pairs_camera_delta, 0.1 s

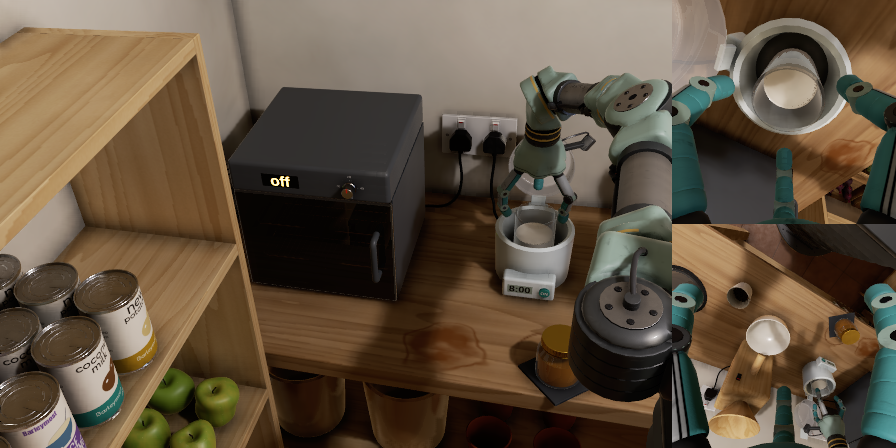R 625 1 905, 9 80 59, -96 -10 28, 142, tips 0 -82 147, 71 41 147, -71 41 147. L 372 -39 1414, 10 74 67, 69 44 -58, 97, tips 0 59 146, 49 -28 147, -48 -27 147. Camera 1866, -9 -80 -59

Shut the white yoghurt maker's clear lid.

R: position x=+0 y=+0 z=+0 rotation rx=+0.1 ry=+0.0 rz=+0.0 | L: position x=-5 y=-53 z=-37 rotation rx=+5.1 ry=-3.4 rz=-3.7 grip=+25 thumb thumb_x=+0 thumb_y=+11 thumb_z=+0 index index_x=+12 index_y=-7 index_z=+0 middle middle_x=-12 middle_y=-7 middle_z=+0
